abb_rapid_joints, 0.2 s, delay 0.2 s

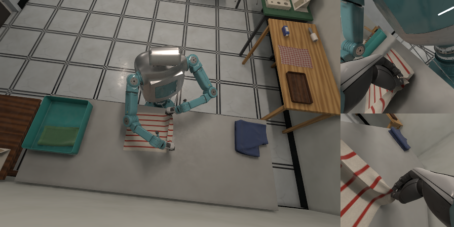R joints 56 27 -34 83 62 -78 -32, 585 -168 909, 6 -4 -100, 50 87 -1, 0, tips 17 42 123, 22 55 125, 5 53 124. L joints 68 20 -74 111 86 -73 -36, 315 -36 906, 0 0 -100, 50 87 0, 0, tips 16 -41 124, 22 -55 125, 5 -53 124. Torso joints 291. Base. Camera 772 -327 2195, -33 21 -92, 41 91 6
T_ROB_R: MoveAbsJ [55.8,27.2,-33.7,82.7,62.0,-78.4,-32.4], vmax, fine, tool0;
T_ROB_R: g_MoveTo 0.0;
T_ROB_R: Set_thumb [16.9,42.2,123.1];
T_ROB_R: Set_index [22.0,54.9,125.0];
T_ROB_R: Set_middle [4.6,52.7,124.0];
T_ROB_L: MoveAbsJ [67.5,19.8,-74.3,111.0,85.9,-73.3,-36.5], vmax, fine, tool0;
T_ROB_L: g_MoveTo 0.0;
T_ROB_L: Set_thumb [15.7,-40.8,123.5];
T_ROB_L: Set_index [22.3,-54.5,125.0];
T_ROB_L: Set_middle [4.6,-52.9,124.3];
Set_torso [291.0];
Set_base [0.0,0.0,0.0];

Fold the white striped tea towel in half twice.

T_ROB_R: MoveAbsJ [55.0,31.4,-31.1,87.0,65.3,-81.6,-32.0], vmax, fine, tool0;
T_ROB_R: Set_thumb [16.7,55.7,117.8];
T_ROB_R: Set_index [20.5,44.7,120.5];
T_ROB_R: Set_middle [4.9,48.9,122.1];
T_ROB_L: MoveAbsJ [69.4,15.1,-74.2,111.2,85.1,-74.2,-31.0], vmax, fine, tool0;
T_ROB_L: Set_thumb [16.7,-56.5,117.4];
T_ROB_L: Set_index [20.6,-42.8,120.1];
T_ROB_L: Set_middle [4.0,-49.6,122.9];
